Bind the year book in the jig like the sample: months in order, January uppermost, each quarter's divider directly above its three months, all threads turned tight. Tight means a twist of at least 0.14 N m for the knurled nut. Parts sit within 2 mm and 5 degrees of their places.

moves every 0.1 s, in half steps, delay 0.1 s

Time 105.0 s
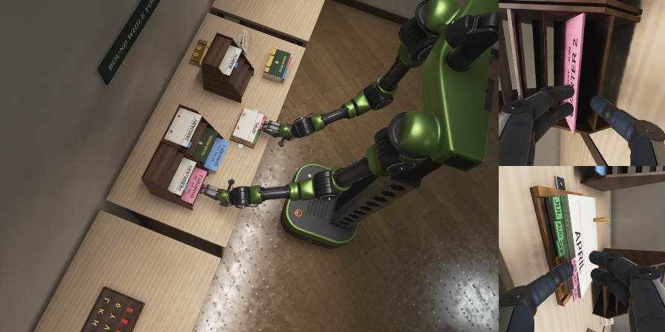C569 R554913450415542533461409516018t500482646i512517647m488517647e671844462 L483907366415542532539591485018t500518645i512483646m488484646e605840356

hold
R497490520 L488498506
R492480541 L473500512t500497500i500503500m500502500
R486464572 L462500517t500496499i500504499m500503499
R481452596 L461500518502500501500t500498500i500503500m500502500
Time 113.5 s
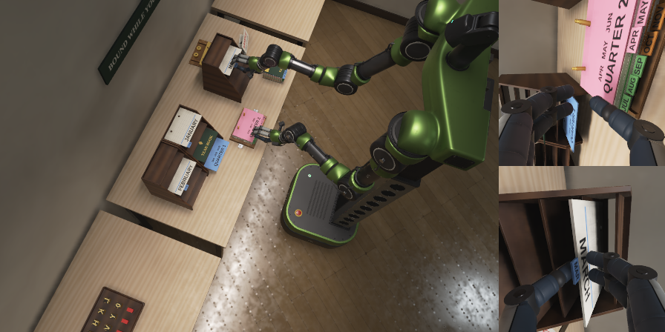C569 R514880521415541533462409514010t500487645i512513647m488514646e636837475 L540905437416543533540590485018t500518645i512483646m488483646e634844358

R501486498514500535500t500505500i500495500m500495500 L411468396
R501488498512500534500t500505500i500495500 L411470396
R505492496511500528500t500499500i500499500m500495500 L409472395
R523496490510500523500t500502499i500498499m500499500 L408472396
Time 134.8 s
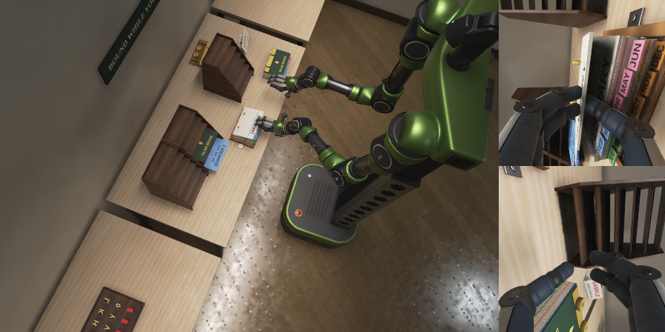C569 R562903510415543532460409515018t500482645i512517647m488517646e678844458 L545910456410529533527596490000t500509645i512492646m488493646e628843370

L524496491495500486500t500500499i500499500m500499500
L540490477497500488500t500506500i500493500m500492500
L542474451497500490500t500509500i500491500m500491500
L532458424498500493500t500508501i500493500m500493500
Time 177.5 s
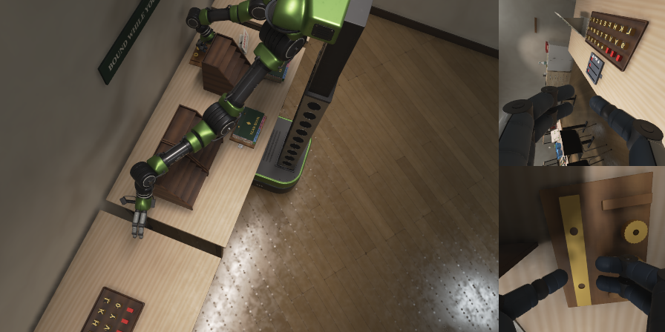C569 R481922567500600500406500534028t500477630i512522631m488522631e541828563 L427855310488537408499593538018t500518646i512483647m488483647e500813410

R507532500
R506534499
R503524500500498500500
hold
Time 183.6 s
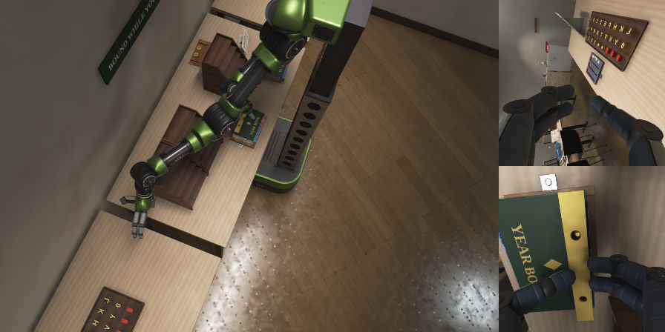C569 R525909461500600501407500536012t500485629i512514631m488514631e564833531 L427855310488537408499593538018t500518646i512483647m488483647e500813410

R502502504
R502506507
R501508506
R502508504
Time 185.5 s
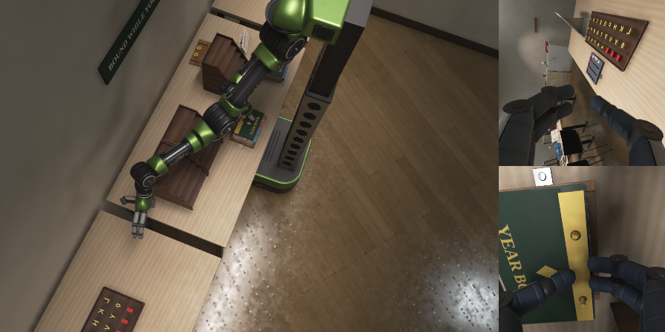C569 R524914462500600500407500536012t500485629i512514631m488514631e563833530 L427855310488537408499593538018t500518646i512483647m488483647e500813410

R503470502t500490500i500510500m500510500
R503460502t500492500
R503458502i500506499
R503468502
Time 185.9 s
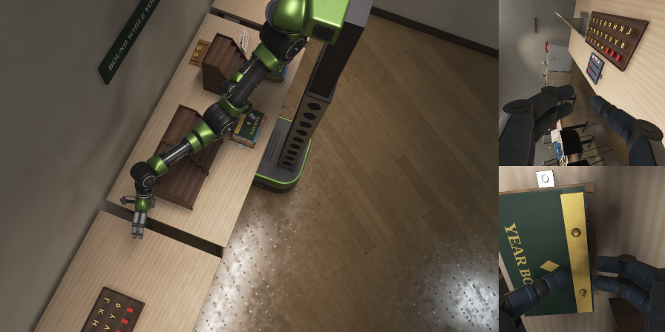C569 R524911462500600500407500536026t500478629i512521631m488521631e564833531 L427855310488537408499593538018t500518646i512483647m488483647e500813410

hold
R503494500
hold
hold
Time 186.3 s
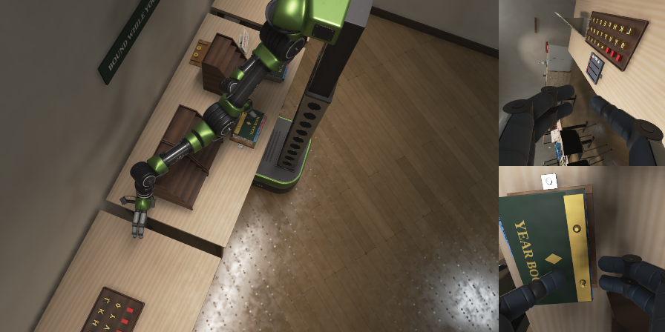C569 R525906462500600500407500536034t500474629i512525630m488525631e565833532 L427855310488537408499593538018t500518646i512483647m488483647e500813410

hold
hold
Rt500493506i500506506m500506505
Rt500478515i500521515m500521514
Rt500462516i500538516m500538516
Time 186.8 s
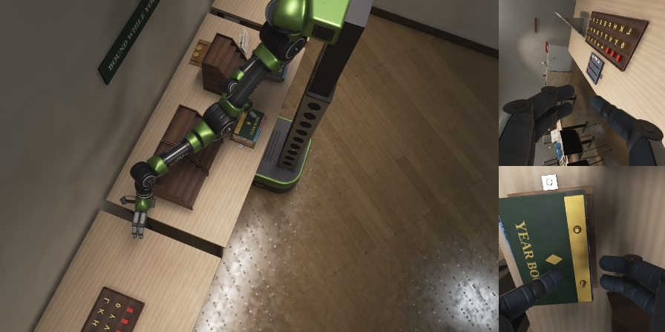C569 R524906462500600500407500536040t500471633i512528634m488528634e564833532 L427855310488537408499593538018t500518646i512483647m488483647e500813410

Rt500462511i500541510m500542510
hold
Rt500486499i500514499
Rt500493498m500504499
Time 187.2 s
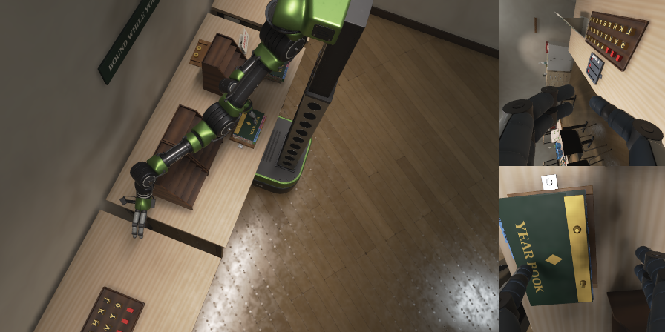C569 R524906462500600500407500536125t500430647i512572647m488572647e564833532 L427855310488537408499593538018t500518646i512483647m488483647e500813410

Rt500496499
R499498502t500503500i500496500m500496500
R482492507499508502500t500512500i500488500m500488500
R458486513500516503500
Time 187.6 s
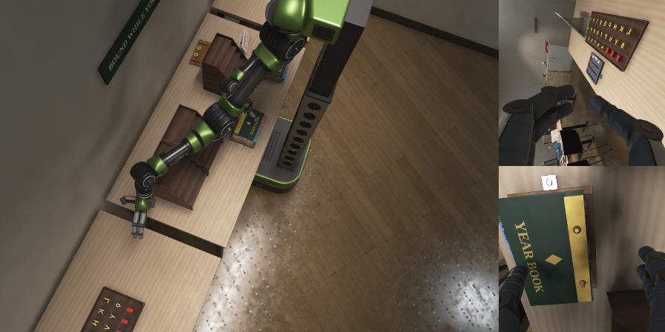C569 R524906462500600500407500536126t500426646i512573647m488573647e564833532 L427855310488537408499593538018t500518646i512483647m488483647e500813410

R420476523501530506500t500510499i500490499m500490499
R392468534502542507500t500510499i500490499m500490499
R372462547501550508500t500511500i500489500m500489500
R367458558502554507500t500512500i500488500m500488500
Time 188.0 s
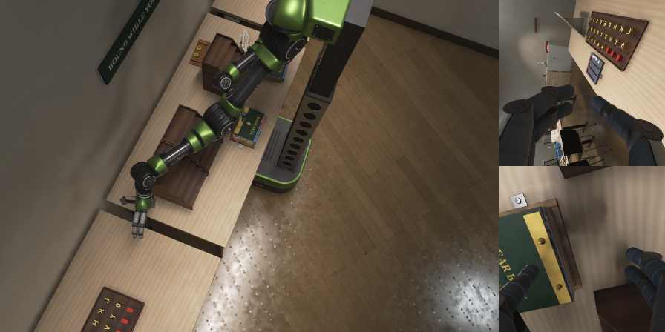C569 R510902466497600501415497552097t500442645i512557646m488557646e561832532 L427855310488537408499593538018t500518646i512483647m488483647e500813410

R369458569502556507500t500512500i500487500m500487500
R373458577502558507500t500512500i500488500m500488500
R378460586501560506500t500512500i500488500m500488500
R385460594502562504500t500512500i500488500m500488500
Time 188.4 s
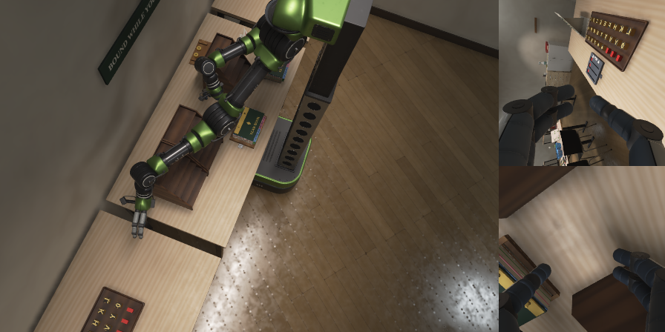C569 R488896477495600503436494577069t500456646i512542647m488542647e553830534 L427855310488537408499593538018t500518646i512483647m488483647e500813410

R392466604500566503500t500512500i500488500m500488500
R399468615500570500500t500512500i500488500m500488500
R414478625500576497500t500502500i500498500m500498500
R429488635499582494500t500506499i500496499m500496499
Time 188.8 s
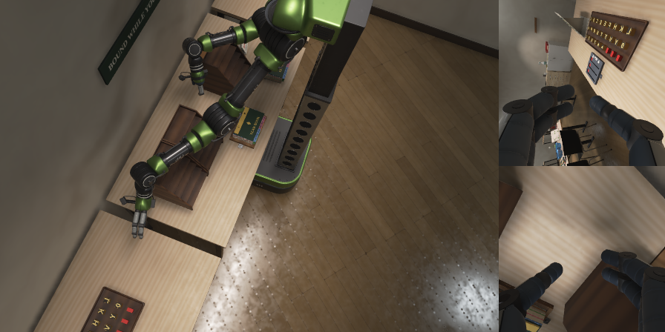C569 R469890494496600505470494595041t500470646i512529647m488529647e547829540 L427855310488537408499593538018t500518646i512483647m488483647e500813410

R451506643499586492500t500501500i500499500m500499500
R473524647498588489500t500505499i500496499m500496499
R499544644498586486500t500502500i500498500m500498500
R520558640498584486500i500499500
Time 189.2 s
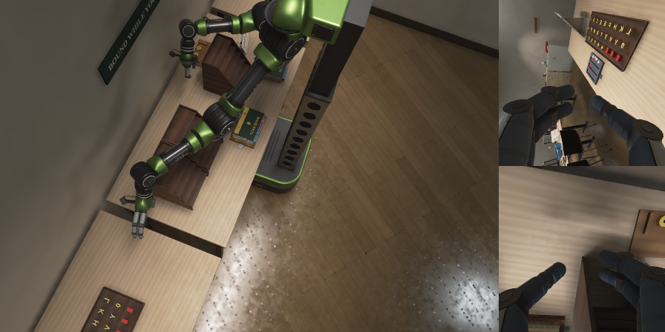C569 R460892517505600504519495598036t500473645i512527646m488527646e546830548 L427855310488537408499593538018t500518646i512483647m488483647e500813410

R539570632500584487500t500505499i500497500m500497500
R545574626501584488500t500501500i500500501m500500501
R537574628504590495500t500504500i500497500m500498500
R521568633508596503500t500498501i500499501
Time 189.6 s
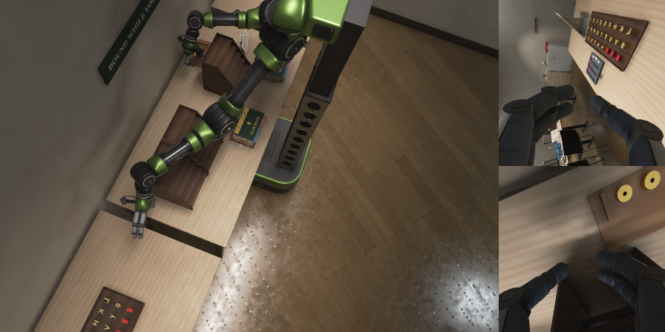C569 R465903540514599499563492577032t500476645i512526646m488525646e553834556 L427855310488537408499593538018t500518646i512483647m488483647e500813410

R497552628509594514500i500499500m500499500
R481536613510584523500
R476530582510560523500
R482530551508536516500
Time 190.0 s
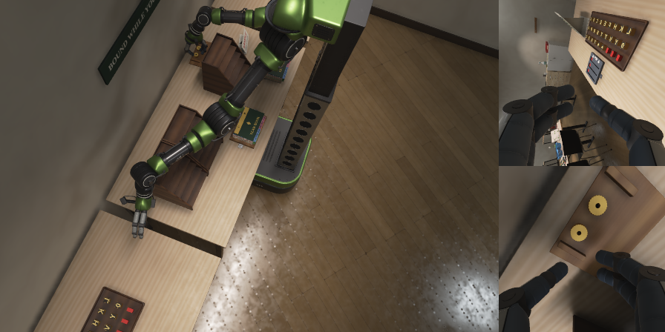C569 R464912560506600497594496534032t500475646i512524647m488525646e561836559 L427855310488537408499593538018t500518646i512483647m488483647e500813410

R491524526506516509500
hold
hold
hold
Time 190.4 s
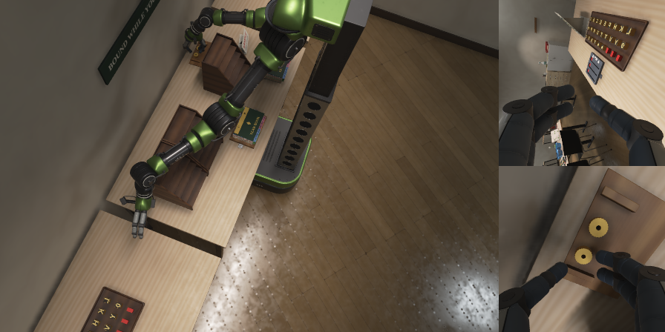C569 R462916565500600499597500524033t500475646i512524647m488525646e562836560 L427855309488537408499593538018t500518646i512483647m488483647e500813410

hold
R503516500
R504534498
R504546498
R503544500
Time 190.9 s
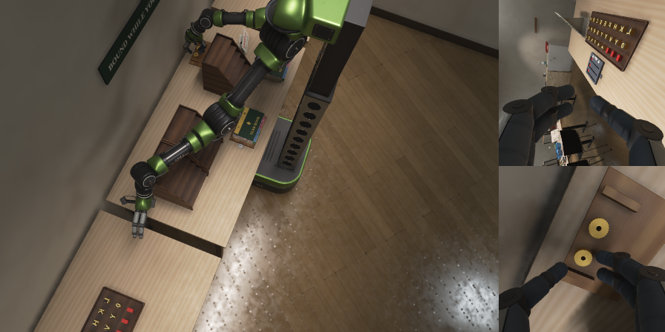C569 R462917564500600500597500524033t500475646i512524647m488525646e561836560 L427855310488537408499593538018t500518646i512483647m488483647e500813410

R502530501
R503516502t500504500i500496500m500496500
Rt500508500i500493500m500492500
Rt500504499i500497499m500497499
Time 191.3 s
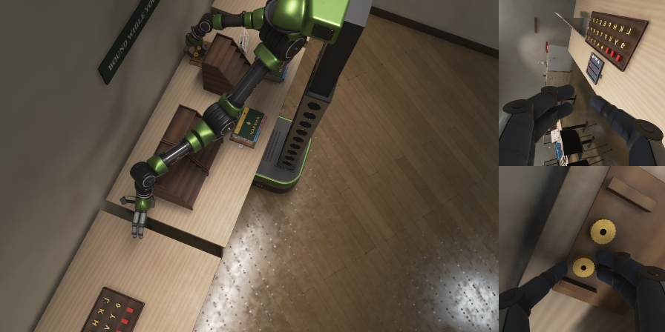C569 R462924564500600500597500524032t500475646i512524647m488524646e559835560 L427855310488537408499593538018t500518646i512483647m488483647e500813410

Rt500504498i500498499m500498499
hold
hold
Rt500504500i500497500m500498500
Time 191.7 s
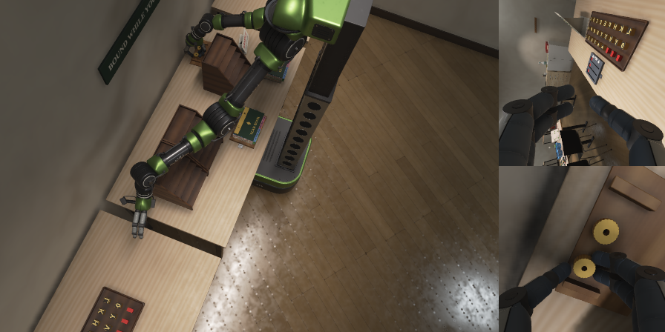C569 R462924564500600500597500524024t500479645i512520646m488520646e559835560 L427855309488537408499593538018t500518646i512483647m488483647e500813410

Rt500504500m500497500
Rt500505499i500496499
R502492501t500503500i500497500
R503484500t500504499i500496499m500497499
R500468497500498500500t500504499i500495499m500496499
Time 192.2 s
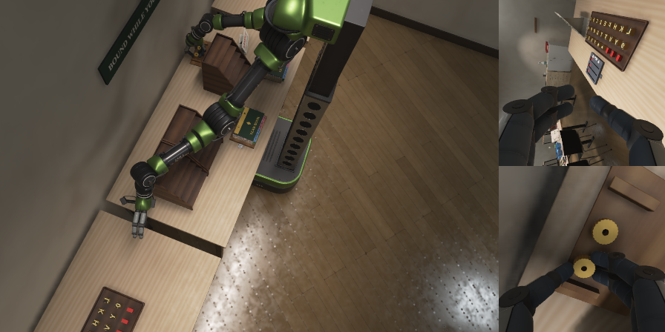C569 R463924564500600500597500524019t500482644i512518646m488519646e559835560 L427855310488537408499593538018t500518646i512483647m488483647e500813410

R500450490502494501500t500505498m500495499
R495430466504478501500t500506498i500494499m500494499
R493416440508460503500
R491406418510446503500t500507498i500494498
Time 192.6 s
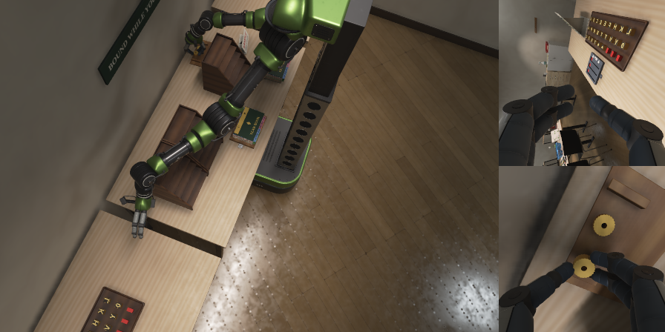C569 R462917562500600501596500528018t500483644i512518646m488518646e562836559 L427855310488537408499593538018t500518646i512483647m488483647e500813410

R495404406512438504500i500493498m500494498
R500400400515430506500t500509497i500492497m500493497
R507398398517424508500m500492497
R512398397520418507500t500510496i500491497
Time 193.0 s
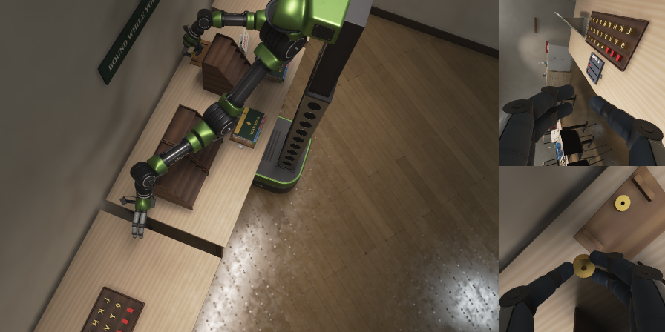C569 R461902548496600507581499558017t500483644i512517646m488517646e564837556 L427855309488537408499593538018t500518646i512483647m488483647e500813410

R519400397523412510500
R524404398529404512500
R527410398533396512500
R523424402538392513500
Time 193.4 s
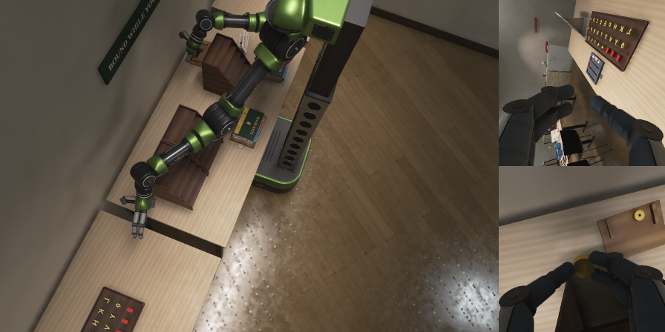C569 R463885531484597516543492590016t500483644i512517646m488517646e565837553 L427855310488537408499593538018t500518646i512483647m488483647e500813410

R517442410542390511500
R514466418544392511500
R513486420546392509500
R515502419544392508500
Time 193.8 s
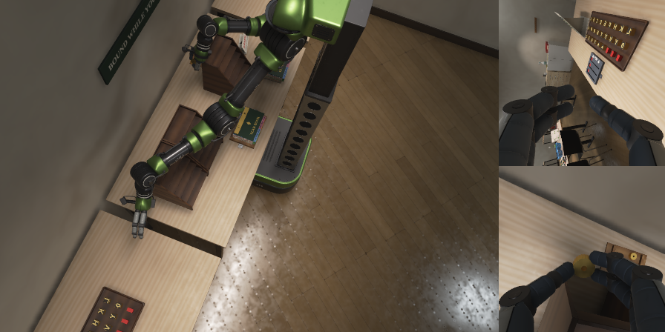C569 R466874515464591523484470594016t500483644i512517646m488517646e563836548 L427855309488537408499593538018t500518646i512483647m488483647e500813410

R519512414542392504500
R529526412540392500500
R537536408540392497500
R549548407539392492500
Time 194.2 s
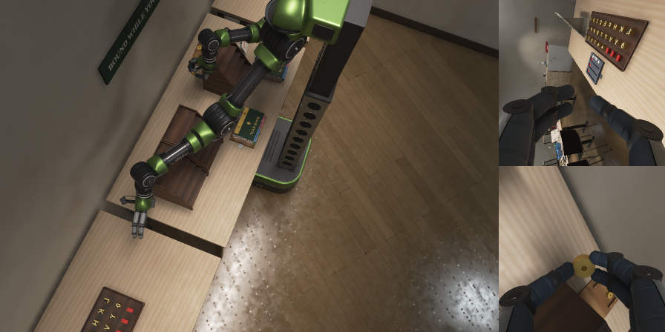C569 R467875503449584518441450564016t500483644i512517646m488517646e561835543 L427855310488537408499593538018t500518646i512483647m488483647e500813410

R558554409537392490500
R564556408537392488500
R568556409532392487500
R569552407531394486500
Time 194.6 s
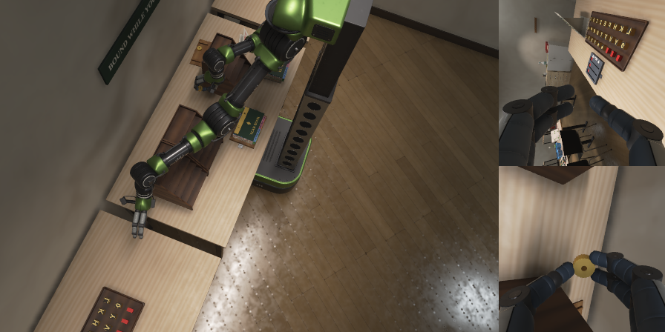C569 R477884485446584501416446497016t500484644i512517646m488517646e560834537 L427855309488537408499593538018t500518646i512483647m488483647e500813410

R571546411530394483500
R576542415529396482500
R581536418530396480500
R585534423530396477500t500508498i500492498m500494498
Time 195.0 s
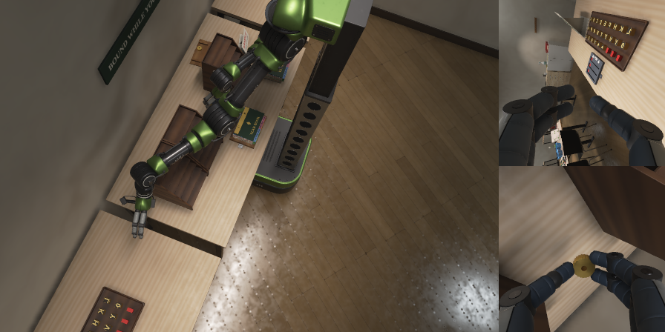C569 R488893469457590487432459439016t500484644i512517646m488517646e560831529 L427855310488537408499593538018t500518646i512483647m488483647e500813410

R587528430530396477500t500506498i500493498
R590522440532398474500m500495499
R592518451534400475500i500494498
R586510462534410475500
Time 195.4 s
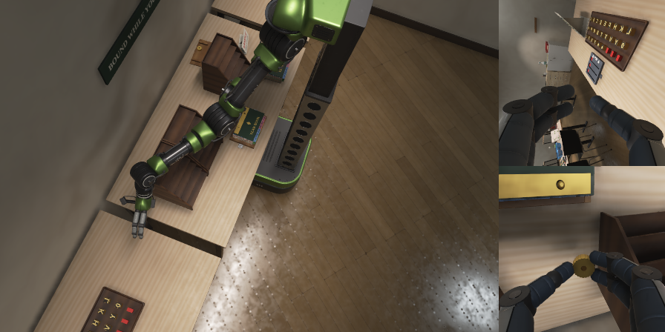C569 R503899457479596484477479405017t500483645i512517646m488517646e560827519 L427855309488537408499593538018t500518646i512483647m488483647e500813410

R573506472530422477500
R550502483520448483500
hold
hold
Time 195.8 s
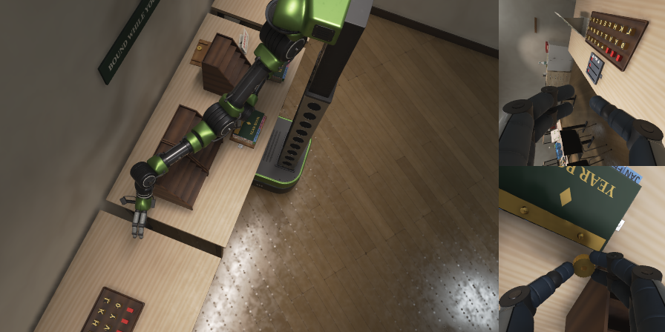C569 R516901452497600496522497402017t500483645i512517646m488517646e562823511 L427855309488537408499593538018t500518646i512483647m488483647e500813410

hold
hold
hold
R507510500503494500500
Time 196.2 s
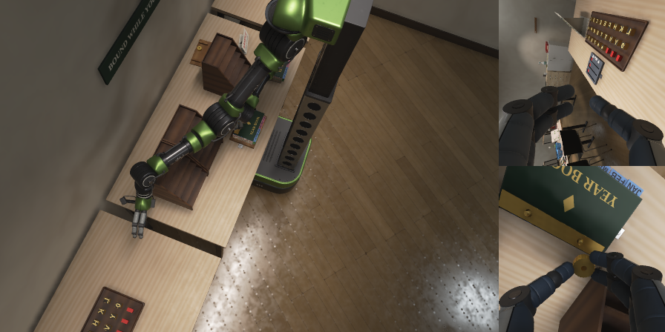C569 R517901451499600498525498403017t500483645i512517646m488517646e562823510 L427855310488537408499593538018t500518646i512483647m488483647e500813410

R513518500504490498500
R513518500504490498500
R507508500
hold
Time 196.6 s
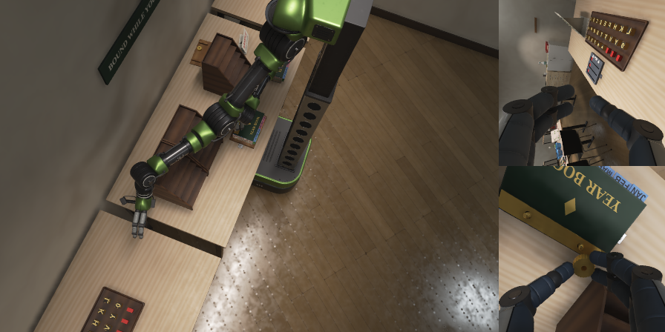C569 R518903451500600499529499404017t500483645i512517646m488517646e562822508 L427855310488537408499593538018t500518646i512483647m488483647e500813410

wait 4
R504498501
hold
hold
hold
R508502506
R514506508
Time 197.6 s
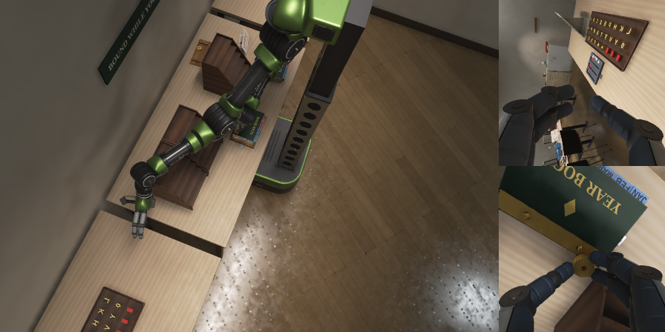C569 R518904451500600500530500405017t500483645i512517646m488517646e562822508 L427855310488537408499593538018t500518646i512483647m488483647e500813410

R519510512
R519512512
R513512510
R508510506
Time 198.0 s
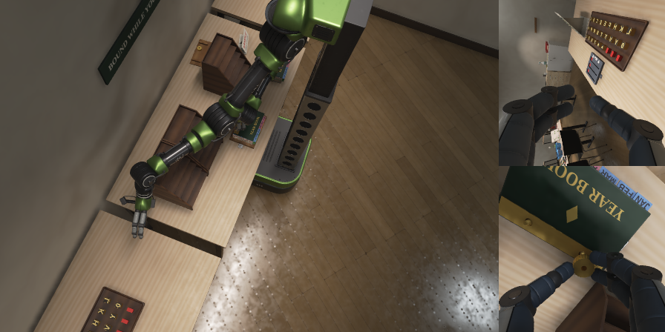C569 R520905452500600500530500405017t500483645i512517646m488517646e563823510 L427855310488537408499593538018t500518646i512483647m488483647e500813410

R503510502
R503512500
hold
hold
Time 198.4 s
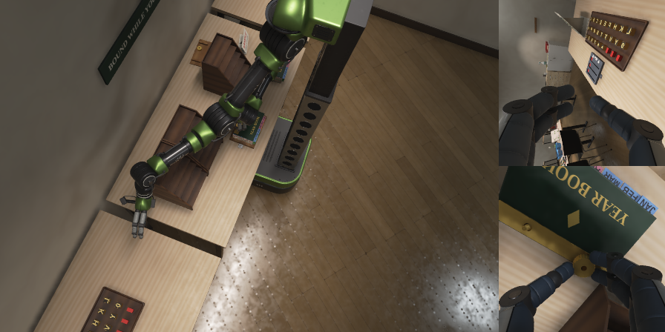C569 R521907453500600500530500405017t500483645i512517646m488517646e563823510 L427855310488537408499593538018t500518646i512483647m488483647e500813410

R503500502
Rt500507498i500493498m500494498
Rt500506498
hold
R503498502500526500500i500494498m500495498
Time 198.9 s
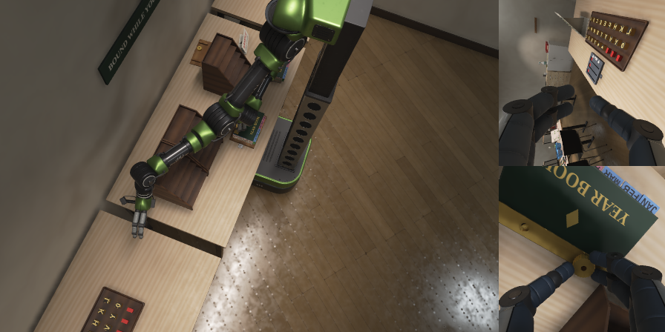C569 R521908453500600500530500405017t500483645i512517646m488517646e563823509 L427855310488537408499593538018t500518646i512483647m488483647e500813410

R504498501500570500500
R504500501500614500500
R504498501500636500500
R504498501501646498500t500508498
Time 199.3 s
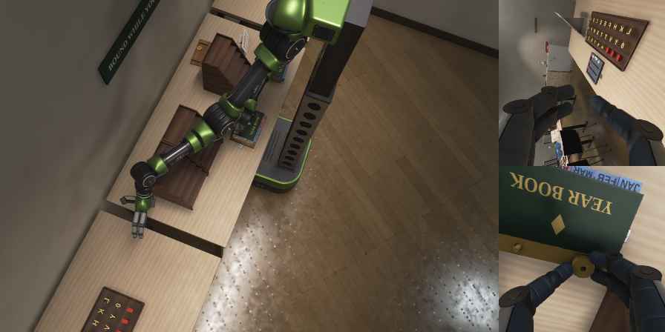C569 R521908452499600499489499401017t500482645i512516646m488517646e560820506 L427855310488537408499593538018t500518646i512483647m488483647e500813410

R504498501500648497500t500509497i500494498m500494498
R504498501500648497500t500510497i500493498
R503498500498648499500t500511496i500492497m500493498
R503498500498648499500
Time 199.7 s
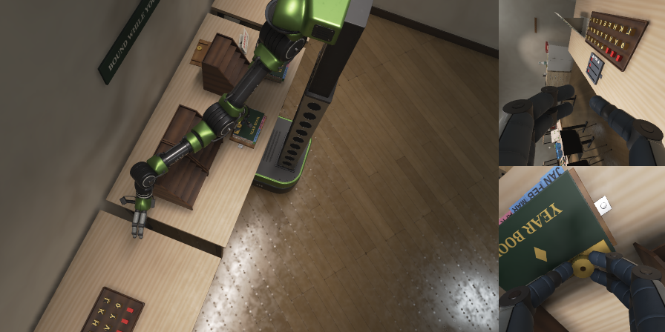C569 R521908452499600500418499443017t500482645i512516646m488516646e553818507 L427855310488537408499593538018t500518646i512483647m488483647e500813410

R503498500498650499500
R502498501498650499500
R502498501498650499500
R502498501498648499500
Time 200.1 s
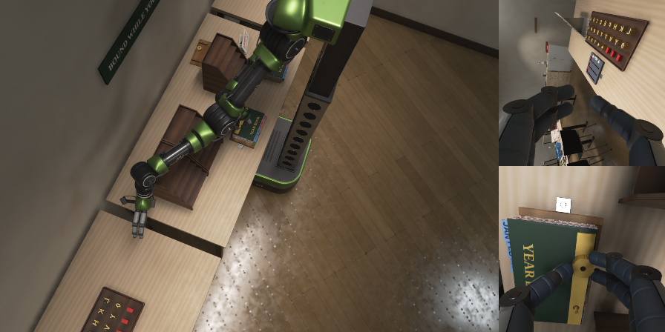C569 R522908452499600500403499525017t500482645i512516646m488516646e556826519 L427855310488537408499593538018t500518646i512483647m488483647e500813410

R502498501498648499500
R502498501497650500500
R502498501499650502500
R502498501499644502500
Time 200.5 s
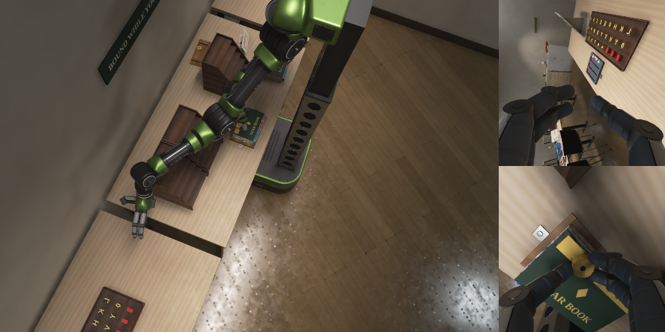C569 R521908452500600501456499590017t500482645i512516646m488516646e566834532 L427855309488537408499593538018t500518646i512483647m488483647e500813410

R502498501498632503500
R502498501498618503500t500509497i500494498m500495498
R502498501498582503500t500503499i500498499m500498499
Rt500499500i500501500m500501500
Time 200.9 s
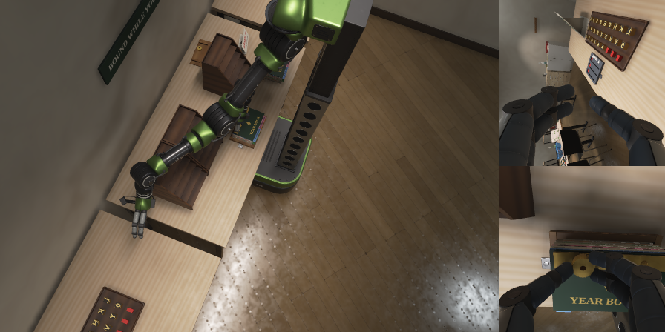C569 R521908452501600501523499597017t500482645i512516646m488516646e574837539 L427855310488537408499593538018t500518646i512483647m488483647e500813410

Rt500498500i500502500m500502500
Rt500497500i500503500m500503500
Rt500496500i500504500m500504500
R502498501t500494500i500506500m500506500
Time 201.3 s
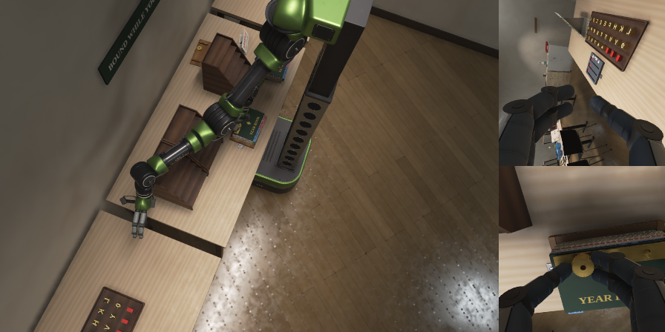C569 R521908452501600500541500591021t500480645i512519646m488518646e575837539 L427855310488537408499593538018t500518646i512483647m488483647e500813410

hold
hold
R503498502499462502500
R503498502500426500500
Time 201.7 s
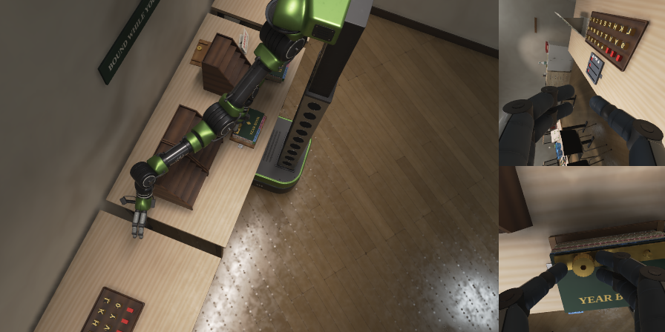C569 R521908452500600500540500592033t500474645i512524646m488524646e575837539 L427855310488537408499593538018t500518646i512483647m488483647e500813410

R502496501500392500500m500501500
R503496500500372500500
R501496498497358500500
R501498498497352500500
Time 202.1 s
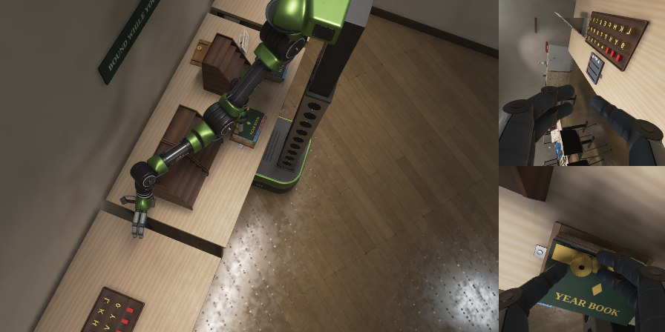C569 R521908452500600501490499600033t500474645i512525646m488525646e571836537 L427855310488537408499593538018t500518646i512483647m488483647e500813410

R501498498498352499500
R504496498498352499500
R504496501500352497500
R504496501501352498500
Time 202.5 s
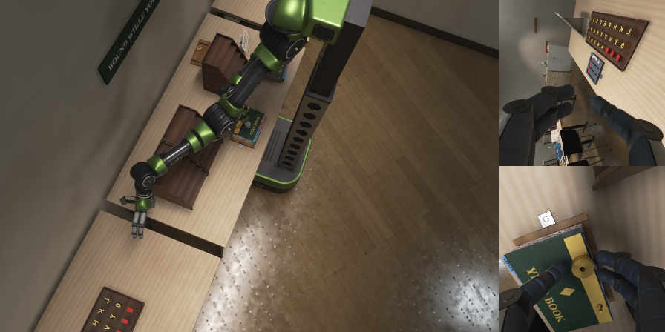C569 R521908452499600500413499549033t500474645i512525646m488525646e562831527 L427855309488537408499593538018t500518646i512483647m488483647e500813410

R505496504501352498500
R505496504501352498500
R505496504503352500500
R503498502503352500500
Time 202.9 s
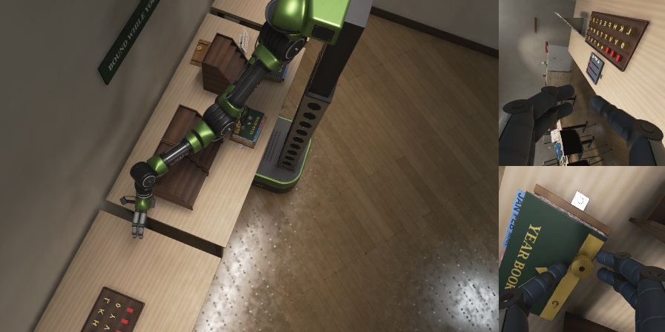C569 R521908452499600499403499476033t500474645i512525646m488525646e554822514 L427855309488537408499593538018t500518646i512483647m488483647e500813410

R503498502502352501500
R503496502502352501500
R505496504502352501500
R505498504502352501500
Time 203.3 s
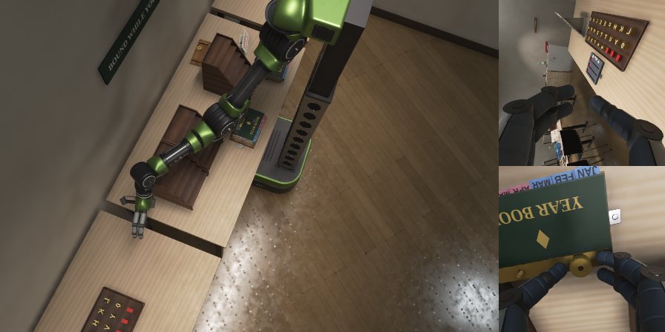C569 R521908452499600499464499407033t500474645i512525646m488525646e555818505 L427855309488537408499593538018t500518646i512483647m488483647e500813410

R503498502502352501500
R502498504503352502500
R502498504503352502500
R502498504503352502500
